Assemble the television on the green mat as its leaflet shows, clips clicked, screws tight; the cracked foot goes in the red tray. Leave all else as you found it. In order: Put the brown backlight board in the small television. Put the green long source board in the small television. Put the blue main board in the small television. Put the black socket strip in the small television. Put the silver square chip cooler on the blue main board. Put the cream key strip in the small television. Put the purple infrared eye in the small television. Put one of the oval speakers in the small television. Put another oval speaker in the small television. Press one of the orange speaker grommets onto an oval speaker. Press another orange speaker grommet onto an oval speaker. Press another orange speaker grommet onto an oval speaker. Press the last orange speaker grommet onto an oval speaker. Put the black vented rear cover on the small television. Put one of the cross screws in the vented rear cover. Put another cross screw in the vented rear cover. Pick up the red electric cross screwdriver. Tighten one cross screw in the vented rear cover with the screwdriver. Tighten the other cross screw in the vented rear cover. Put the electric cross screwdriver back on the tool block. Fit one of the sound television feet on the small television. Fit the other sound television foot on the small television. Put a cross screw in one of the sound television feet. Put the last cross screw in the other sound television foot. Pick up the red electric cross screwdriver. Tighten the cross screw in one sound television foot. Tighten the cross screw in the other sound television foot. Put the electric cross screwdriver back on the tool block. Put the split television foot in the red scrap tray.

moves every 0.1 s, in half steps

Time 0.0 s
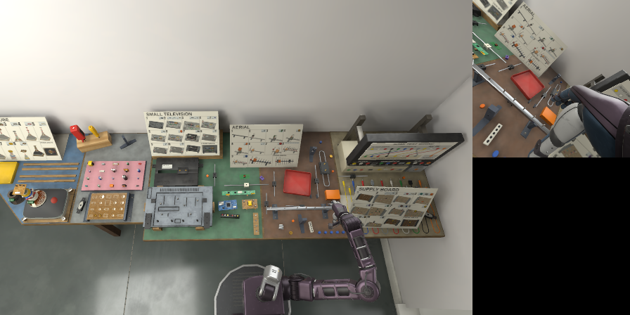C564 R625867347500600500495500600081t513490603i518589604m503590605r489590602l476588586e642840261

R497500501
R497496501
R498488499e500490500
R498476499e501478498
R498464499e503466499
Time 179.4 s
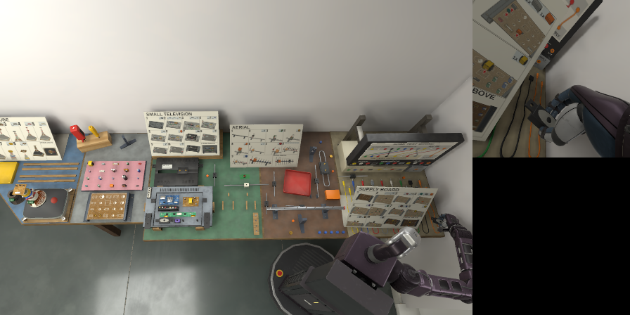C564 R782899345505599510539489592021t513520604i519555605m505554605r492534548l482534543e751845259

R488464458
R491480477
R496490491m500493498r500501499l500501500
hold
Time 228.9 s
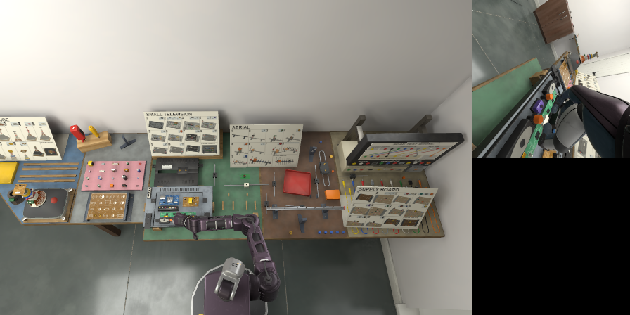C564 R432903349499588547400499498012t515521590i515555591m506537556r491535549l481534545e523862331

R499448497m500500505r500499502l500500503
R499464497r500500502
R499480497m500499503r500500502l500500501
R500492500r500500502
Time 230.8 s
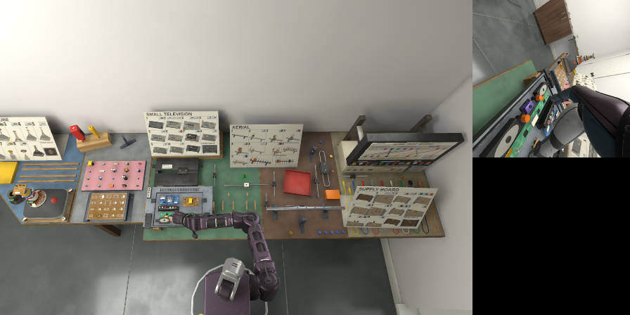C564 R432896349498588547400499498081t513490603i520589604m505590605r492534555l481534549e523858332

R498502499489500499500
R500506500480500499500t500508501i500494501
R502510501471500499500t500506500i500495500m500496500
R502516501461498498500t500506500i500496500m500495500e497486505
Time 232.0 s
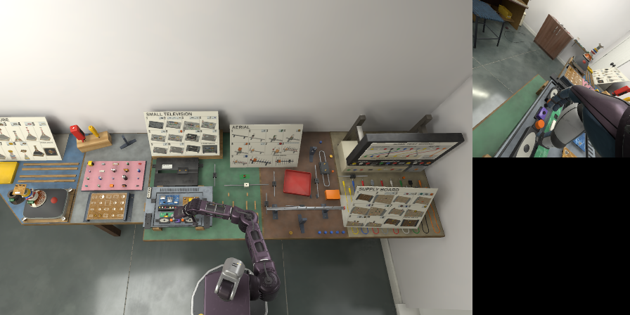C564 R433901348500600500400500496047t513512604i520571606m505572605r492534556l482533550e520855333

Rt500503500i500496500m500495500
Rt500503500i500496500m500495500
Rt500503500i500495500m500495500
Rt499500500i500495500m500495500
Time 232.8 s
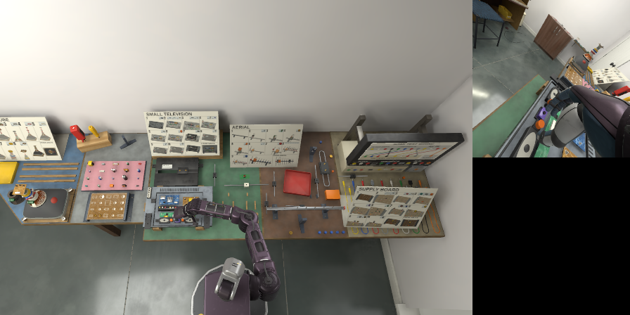C564 R433901348500600500400500496034t513514604i520560606m505560605r492534556l482533550e520855333

R498500499i500494500m500494500
R498504499i500494500m500494500
R498508499i500494500m500494500
R501510498i500494500m500494500
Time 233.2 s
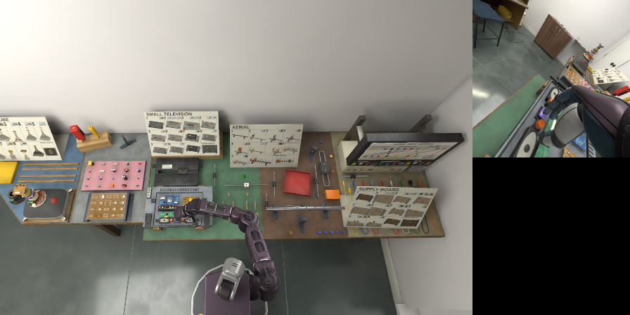C564 R433902348500600500400500496027t513513604i520553606m505553606r492534556l482533550e519855333

R501510498i500494500m500494500
R501508498i500493500m500494500
R498508499i500493499m500494499
R499508497t500505500i500497499m500498499
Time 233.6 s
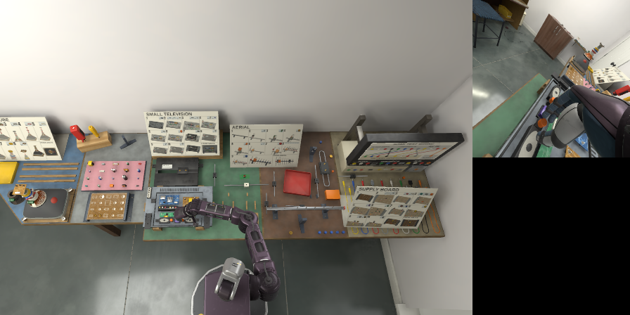C564 R433903348500600500400500496020t513513604i520546606m505546606r492534556l482533550e519856332

R499508497t501514499i499495498m500496498r500500499l500500499
R501508498t500508500i500499500m500498500r501500500l500501500
R500508500t500507500r500500501l500501500
R501508498t499505501r500500501l500500501
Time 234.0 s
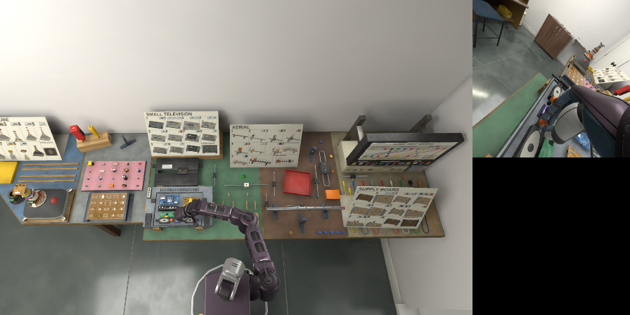C564 R433905348500600500400500496006t513523604i520541605m505541604r492534556l482533550e519857332

R501510498t500506500
R501512498t500506500
R503516499t500507500
R503518499t500506498i499499499m500502501r500500499l500500499
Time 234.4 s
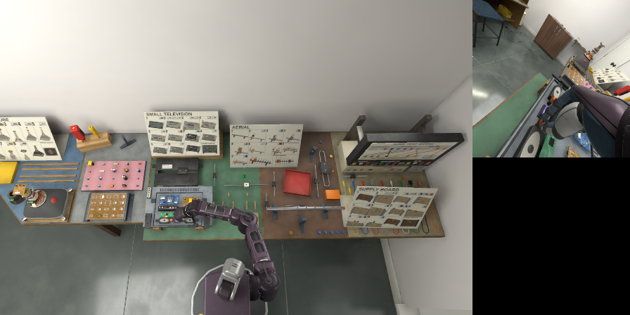C564 R432905348499600501400499496000t513528605i520541605m505540603r492534556l482533551e519857332

R503520499t501509497i499497499m500500501r500500498
R500500500l500500498
Rm500501502r500500498
Rl501500498
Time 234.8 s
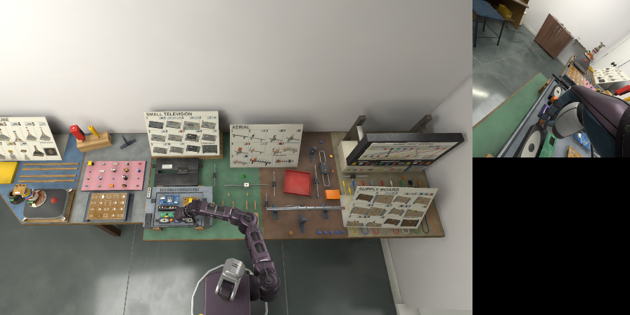C564 R433905348500600500400500496000t513532604i520541605m505539603r492534554l482533549e519857332

Rt500506498i499497499m500500501r500501498
Rt500508497
Rt501509497i499496498m500499500l500501499
R500502500r500500499
R500494500t500502499i500503500m500505501r499500500
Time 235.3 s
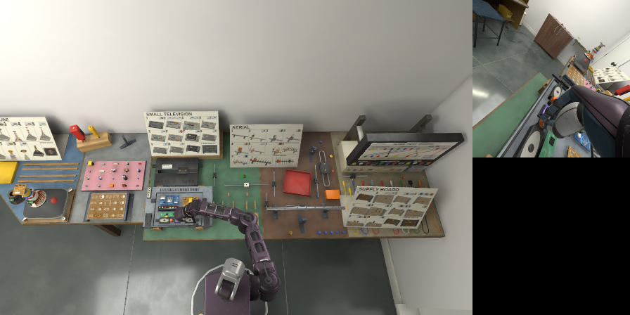C564 R433905348500600500400500496000t513533603i520540605m505539603r492534552l482534547e519857332

R500484500t500491501i502512501m501515502r500500502l500500501
R500468500t499485501i501519501m500519502r500500502
R501458498t500485501i500514500m500517501
R499462497i499510500r500500502l500500501e502474510
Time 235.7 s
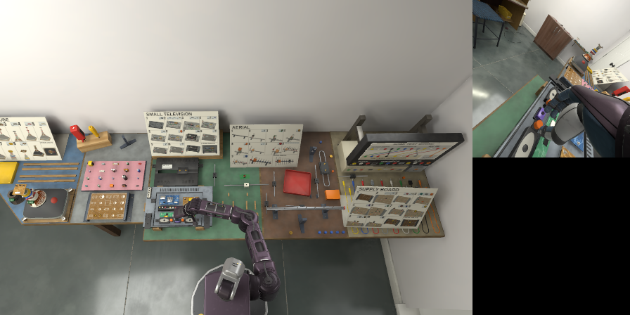C564 R433900348500600500400500496022t513522604i521556606m505557605r492534554l482534548e520855333

R499474497l500500501e502472510
R498488499t500499500l500500501e500484504
R500494500
hold
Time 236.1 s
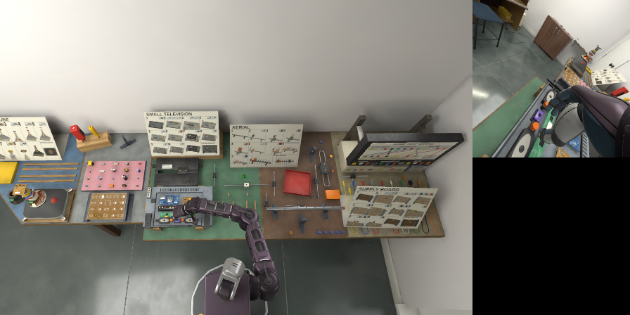C564 R433896348500600500400500496030t513518604i520560606m505561605r492534555l482534549e520851334

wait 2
R499500497t500499500i500502500m500499500
Rt499492502i498510502m500491495
Rt500482502i497520501m499480480l500499501
Rt500476499i496524498m500477465
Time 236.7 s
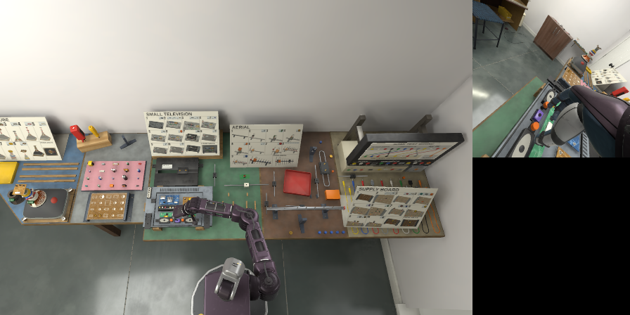C564 R433896348500600500400500496042t512506606i518575607m503545592r492534555l482533550e520851334

Rt500480497i495518496m502485467
Ri495510497
Ri497504499m500500491l501500500
hold
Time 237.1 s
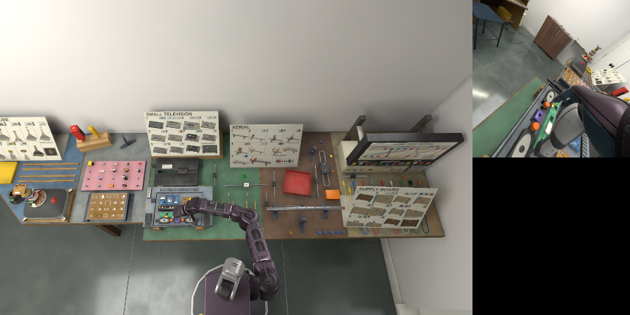C564 R433896348500600500400500496060t512490603i513590604m505536564r492534555l482533550e520851334

Rt501501500i500498500m500501497
R506500501500502500500t501508500i500491500
R519500503501506498500t501513495i500488495
R544502511502514496500t500515488i500487490
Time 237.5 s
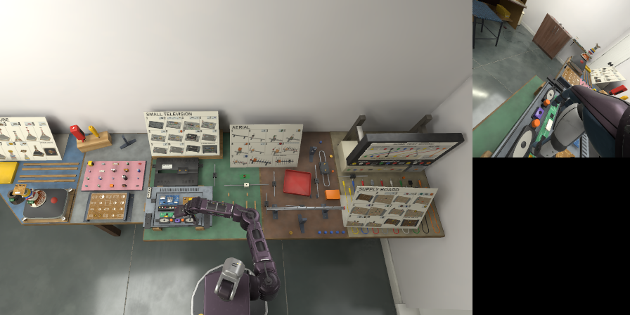C564 R435897349501600500400501498043t513501602i513577602m505537562r492534555l482533550e521851335

R569502518502522496500t500512487i500489487
R596502528505530496500t500511491i501490491
R612504531505536494500t500510497i501490496
R622504534506538492500t501509499i501490499
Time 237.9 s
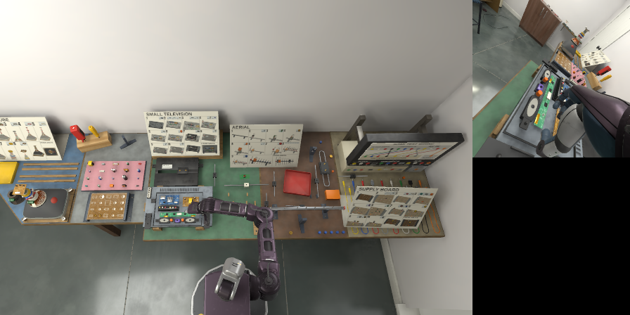C564 R454897354504600503402503519023t513515591i514564591m505537562r492534555l482533550e538851336

R624504535505540494500t500504500i500495500e607490493
R626504536505540494500i500496500
R624504535504540493500
R624504535505538491500t500501500
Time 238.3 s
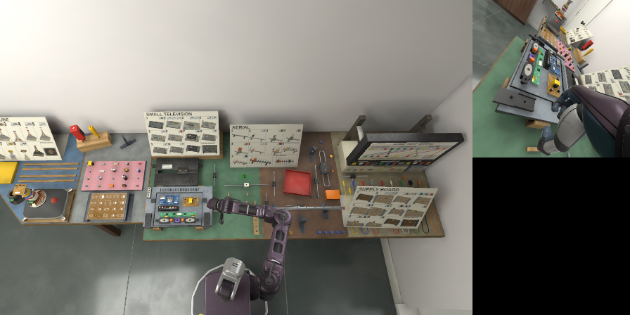C564 R476898361508600505409506542017t513518591i514559591m505537562r492534555l482533550e559850333

R623504537506538492500t501502500
R623504537506540492500t501504498i501495498m500500499r500500499
R624504535506540492500t500502500i500499500m499500500r500499500
R624504535505540491500t500505499i501495499m500500499r500500499l500500499e570490462
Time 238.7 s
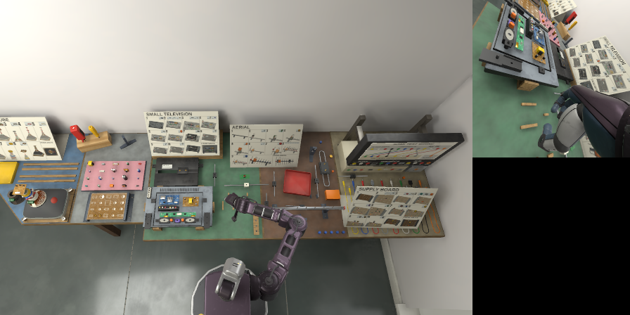C564 R504899368515599505426508567013t514521590i515556591m505537562r492534555l482533550e575849326

R625504538506540492500t500500501i500502501m500500501r500500501l500500501e565484462
R623504537506540492500l500500501
R623504537506540492500i499503501
R624504535506540492500
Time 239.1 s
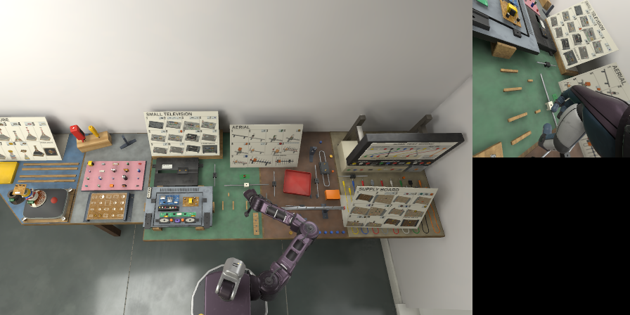C564 R525900375520598504444508583013t514521591i515557591m505537563r492534556l482533551e586847318

R625504538506540492500
R626504536506540492500
R623504537506540492500
R625502538506540492500e523490478
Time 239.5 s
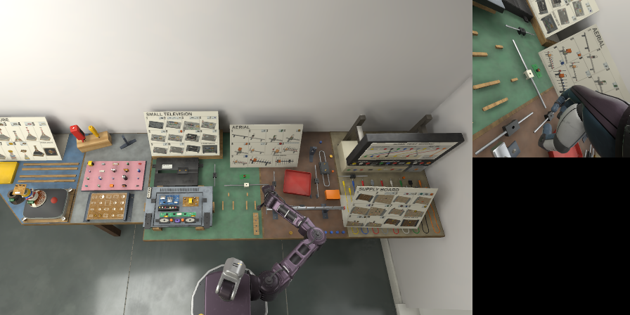C564 R553901383526597502472506596014t514521591i514558592m505537563r492534556l482533551e593846312

R625502538506540492500e517488484
R623502537506540492500
R625504538506540492500
R618504534505538494500
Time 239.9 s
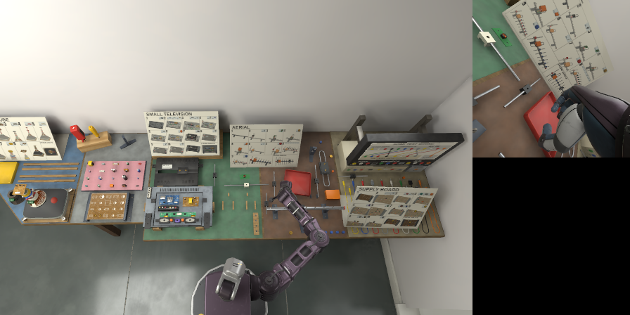C564 R575902389530596498495504600014t514521591i514558592m505537563r492534556l482533551e596845309

R604502529505534494500
R580502524505526494500
R553500516505518496500
R527500509
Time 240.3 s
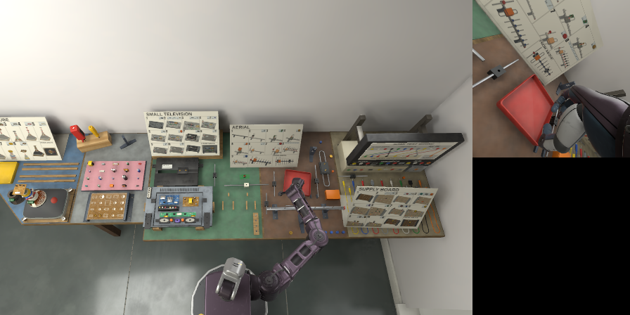C564 R593902394532595495515501599014t514521591i514558592m505537563r492534556l482533551e595845310

R510498503501504498500
hold
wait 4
R496498498
hold
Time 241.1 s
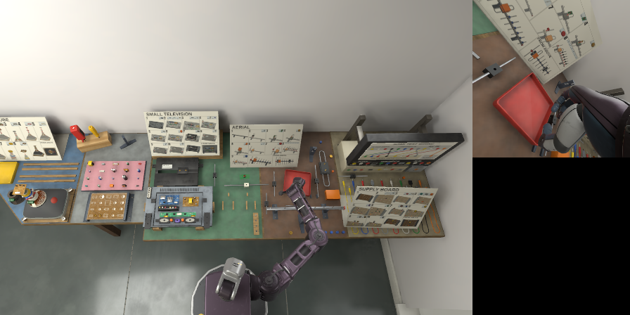C564 R593902394532595494516500599014t514521591i514558592m505537563r492534556l482533551e595846310

hold
hold
B503498499
B509491498
B519482495
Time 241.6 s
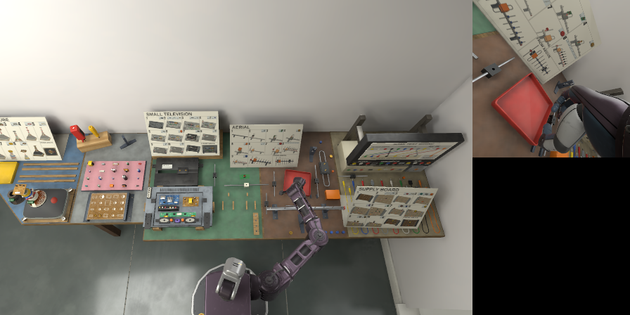C564 R594902395532594495516500599014t514521591i514558592m505537563r492534556l482533551e596846312

B528473493
B536466491
B542460489
B545457488
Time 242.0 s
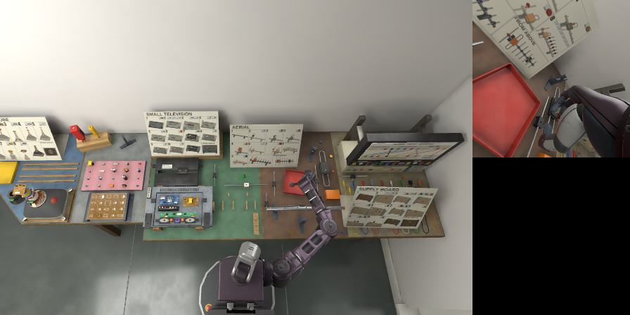C564 R609902405532595494518500598014t514521591i514558592m505537563r492534556l482533551e611846323

B546455488
B546456488
B543459488
B539463489
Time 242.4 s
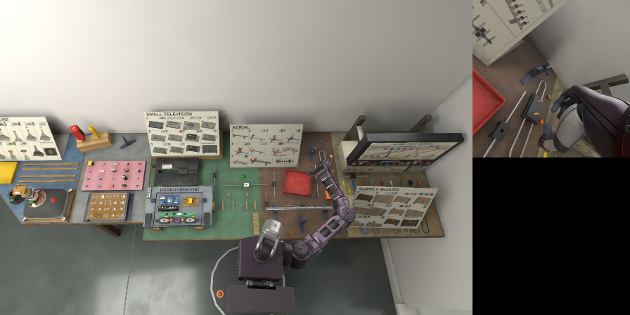C564 R634902421532595493522500598014t514521591i514558592m505537563r492534556l482533551e633846339

B532469492
B524477494
B515486496
B506494498
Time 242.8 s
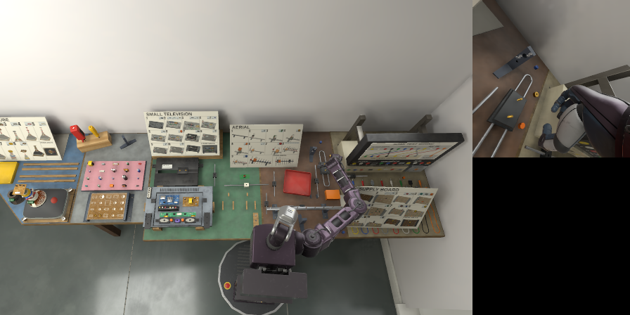C564 R651903431531595492524501597014t514521591i514558592m505537563r492534556l482533551e645845347

hold
hold
hold
hold
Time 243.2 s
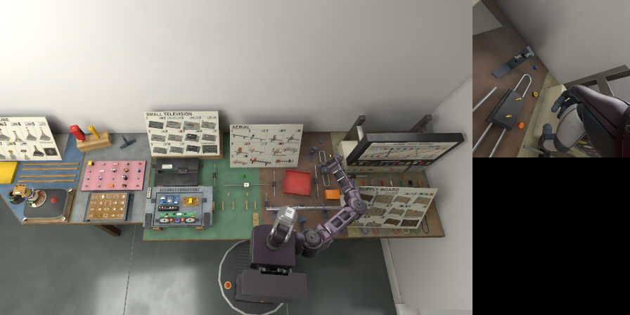C564 R650902431532594492524500597014t514521591i514558592m505537563r492534556l482533551e645846347

R500500500
hold
hold
hold
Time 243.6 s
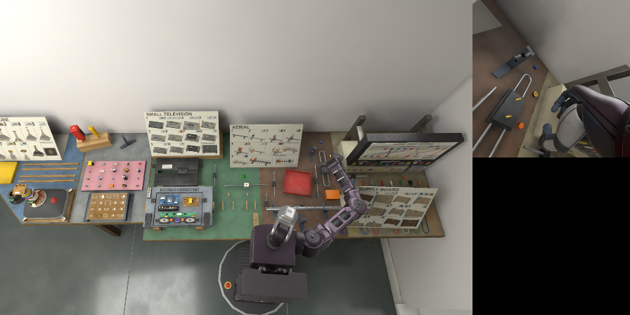C564 R651902431532595492524500597014t514521591i514558592m505537563r492534556l482533551e645846347

hold
R500508500
R503522499
R506546501
R512566502
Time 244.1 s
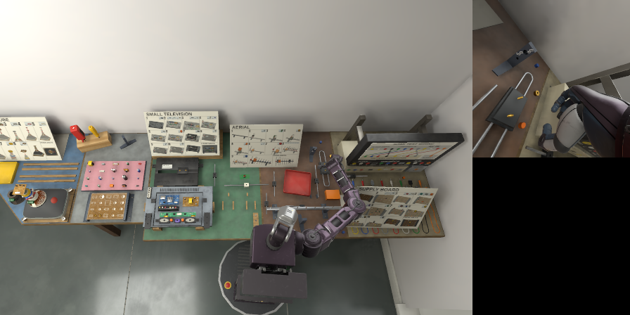C564 R651907431532595492524500597014t514521591i514558592m505537563r492534556l482533551e644847348

R517584502
R522594500
R522588498
R519572494
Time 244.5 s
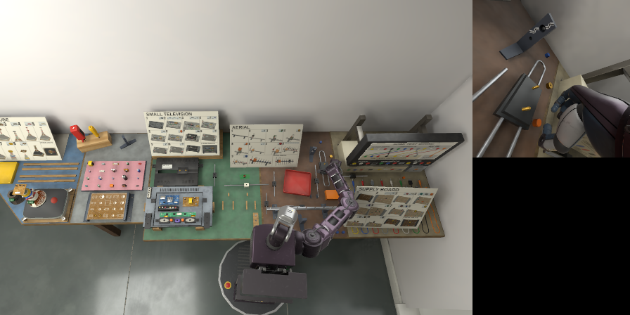C564 R655922432531595491524501597014t514521591i514558592m505537563r492534556l482533551e639856350

R512548495503500499500
R506530497
R501512498
hold
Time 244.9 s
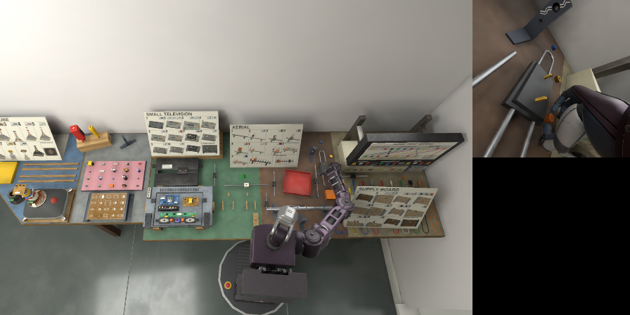C564 R658931431532595492524500597014t514521591i514558592m505537563r492534556l482533551e636860351

R498500499
hold
hold
hold
Rt501505500i501495500
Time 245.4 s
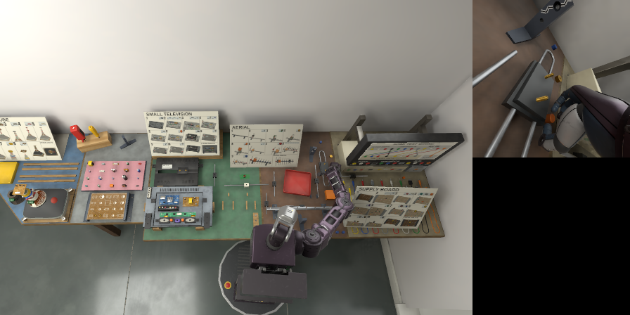C564 R658931431532595492524500597014t514521591i514557592m505537563r492534556l482533551e636860352

hold
Rt500505500i500495500
Ri501495500
Ri501495500
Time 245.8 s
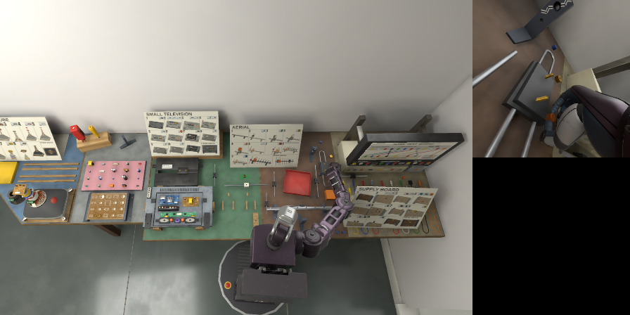C564 R658931431532595492524500597005t514526591i515551592m505537563r492534556l482533551e636860352

Rt500497500i501495500
Rt500499499i500499499l500500499
Rt501503498i500498498m500500498r500500498l500500498
Rm500500497
